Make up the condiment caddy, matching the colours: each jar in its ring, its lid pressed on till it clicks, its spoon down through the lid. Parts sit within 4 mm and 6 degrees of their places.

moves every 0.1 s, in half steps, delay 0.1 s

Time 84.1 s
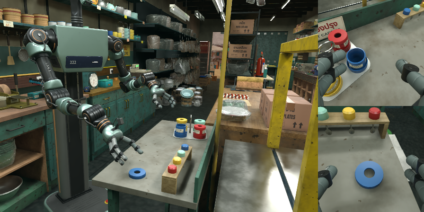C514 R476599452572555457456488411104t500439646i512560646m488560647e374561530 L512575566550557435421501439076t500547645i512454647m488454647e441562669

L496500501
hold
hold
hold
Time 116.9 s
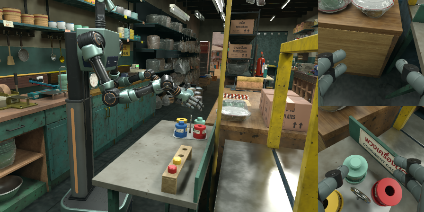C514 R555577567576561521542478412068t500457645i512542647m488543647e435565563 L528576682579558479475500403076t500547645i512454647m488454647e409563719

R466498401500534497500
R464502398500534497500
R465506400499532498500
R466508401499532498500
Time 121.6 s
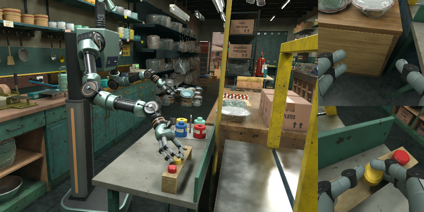C514 R520597446543556429424479438015t500483643i512507641m488524647e422551518 L528576682579558480475500403076t500547645i512454647m488454647e409564719

R496498498t500504499i500507502m500489497
Rt500503499i500507502m500491498
Rt500502499i500506502m500493498
R497494500t500501500i500506502m500495499
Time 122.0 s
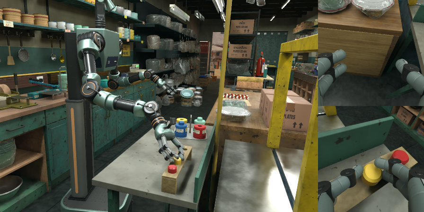C514 R519597445543556429424479438021t500480645i512514644m488523647e422551518 L528576682579558480475500403076t500547645i512454647m488454647e409564719

R497474500t500501500
R497448500t500503499i500502500
R498424501m500495499
R499416506499498498500t500504499i500499500m500494499
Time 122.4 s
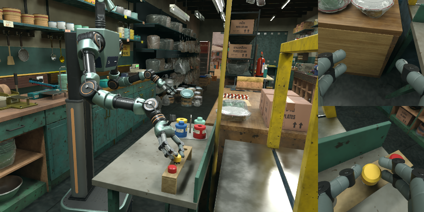C514 R519592445543556429424479438025t500478645i512519646m488522647e420549516 L528576682579558480475500403076t500547645i512454647m488454647e410564719

R502420522499494498500t500505499i500498500m500493498
R502432544500486500500
R504456572500478500500
R507476595498470501500t500504499m500494499
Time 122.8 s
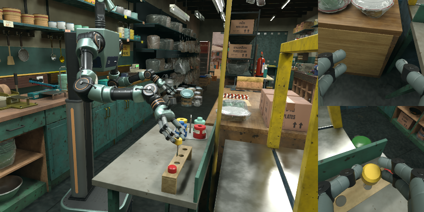C514 R520576449547555431427479434023t500479645i512518646m488522647e415545511 L528576682579558480475500403076t500547645i512454647m488454647e409564719

R510488605500466500500t500503499i500501500m500495499
R510488605500466500500t500502499i500502500
R510490608500464500500m500496499
R510490608500464500500t500501500i500502501
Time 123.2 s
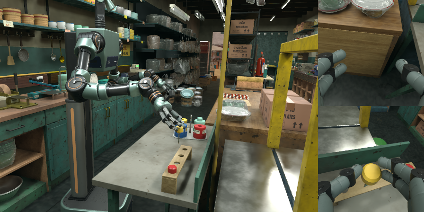C514 R522573470561555443444479420024t500479645i512518646m488522647e407545510 L528576682579558480475500403076t500547645i512454647m488454647e410564719

R510490605502466499500t500502500m500495499
R509490606502466499500t500504499i500499500m500494498
R509490606500466500500
R510490605500466500500t500503499i500499500m500496499
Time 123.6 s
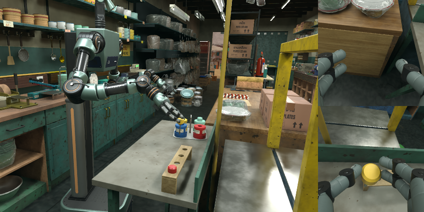C514 R525571494573555460466479408025t500478646i512520646m488522647e403549513 L528576682579558480475500403076t500547645i512454647m488454647e410564719

R510490605500464500500i500501500
R510490605500464500500t500502499m500497499
R510490608500464500500
R510490605500466500500
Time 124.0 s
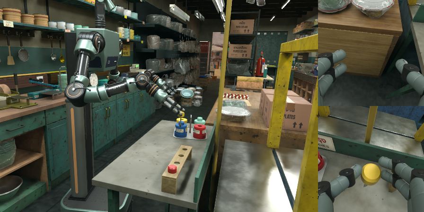C514 R528569516581555480490478403025t500478646i512520646m488522647e403555520 L528576682579558480475500403076t500547645i512454647m488454647e410564719

R510488605501466502500t500504499i500499500m500495499
R511490606503466500500t500506498i500497499m500494498
R511490606502464499500t500507498m500493498
R510492602500464500500
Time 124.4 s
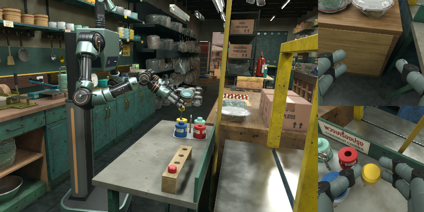C514 R531568539583555500514479403024t500479645i512519646m488522647e408563534 L528576682579558480475500403076t500547645i512454647m488454647e410564719

R510494605500464500500t500505499
R512500604500464500500t500504499m500494498
R512510601500464500500i500501500
R512518598500462500500t500503499m500495499
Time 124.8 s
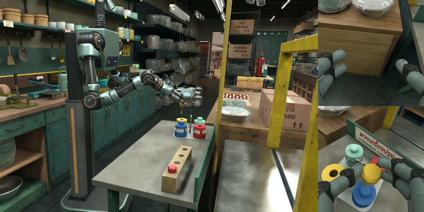C514 R534567561581555521538479410023t500479645i512517645m488522647e414568550 L528576682579558480475500403076t500547645i512454647m488454647e410564719

R508530583500464500500i500501501
R507536569500468500500
R502534544500478500500
R500524523500486500500
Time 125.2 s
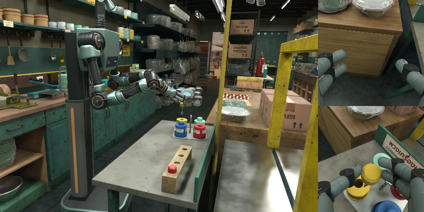C514 R536573580572555541560479423024t500479645i512519646m488522647e420569564 L528576682579558480475500403076t500547645i512454647m488454647e410564719

R498514510
Rt500502500i500501500m500495499
hold
R499498498m500496499
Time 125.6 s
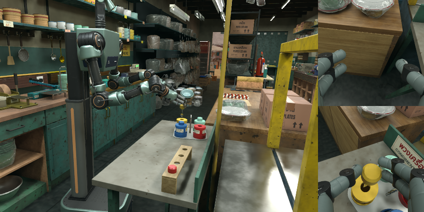C514 R536577584570555545565479427024t500479645i512519646m488522647e420569565 L528576682579558480475500403076t500547645i512454647m488454647e410564719

Rt500502499i500501500
Ri500501500m500497499
R499498498
hold
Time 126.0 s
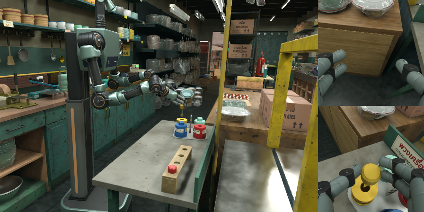C514 R536577584570555545565479427025t500478646i512520646m488522647e420569565 L528576682579558480475500403076t500547645i512454647m488454647e410564719

R499498498t500504499i500499500m500495499
Rt500505499i500498500m500494499
Ri500498499
hold
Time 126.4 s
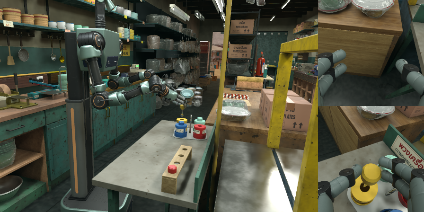C514 R537577584570555545565479427024t500479645i512519646m488522647e421569565 L528576682579558480475500403076t500547645i512454647m488454647e410564719

R497506500t500503499i500501500m500495499
R498516501t500502500m500496499
R498526501
R498530501t500501500
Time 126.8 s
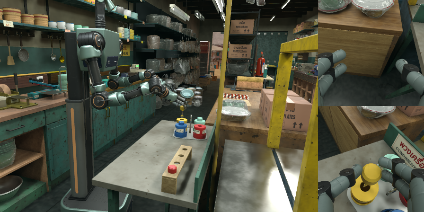C514 R537579584570556545565479427025t500478646i512519646m488522647e420569565 L528576682579558480475500403076t500547645i512454647m488454647e410564719

R499534498i500501500m500497499
R497538500
R497542500
R497542500i500501500
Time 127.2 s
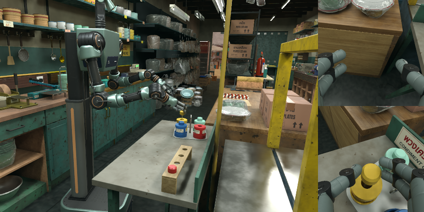C514 R537586584570556545565479427025t500478646i512520646m488522647e418569565 L528576682579558480475500403076t500547645i512454647m488454647e410564719

R499534498
R497526500t500501499
R499514498
hold
